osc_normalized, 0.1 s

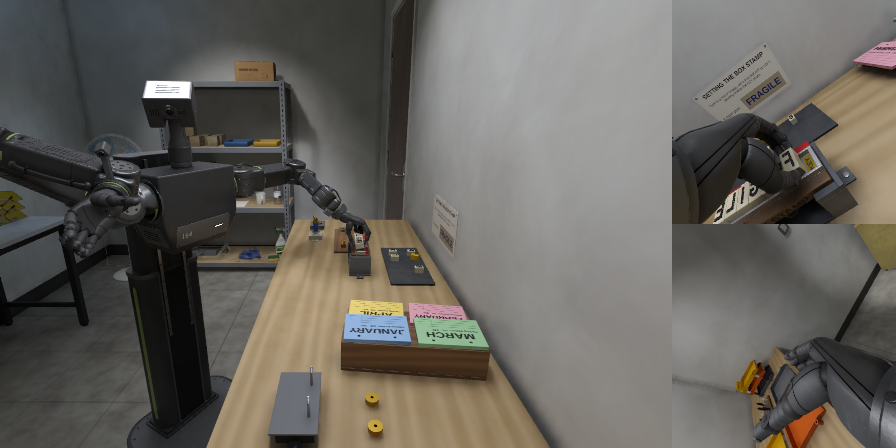R 437 -428 408, 99 -15 2, -13 -92 -38, 81, tips 13 -10 103, 18 89 104, 3 90 105, -11 90 102, -24 88 86. L 443 402 116, 23 -4 -97, -84 -52 -17, 26, tips 13 -20 104, 20 -58 105, 5 -59 105, -8 -36 47, -18 -35 43. Base. Camera 1015 -708 566, -49 82 -29, 86 52 0

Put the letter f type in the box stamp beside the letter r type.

[0.000, 0.000, 0.000, 0.000, 0.000, 0.000, -1.00, 0.000, 0.000, 0.000, 0.000, 0.000, 0.000, 0.000, 0.000, 0.000, 0.000, 0.000, 0.000, 0.000, 0.000, 0.000, 0.004, 0.002, -0.011, -0.027, 0.045, -0.001, 0.72, 0.000, 0.000, 0.000, 0.000, 0.000, 0.000, 0.000, 0.000, 0.000, 0.000, 0.000, 0.000, 0.000, 0.000, 0.000, 0.000, 0.000, 0.000]
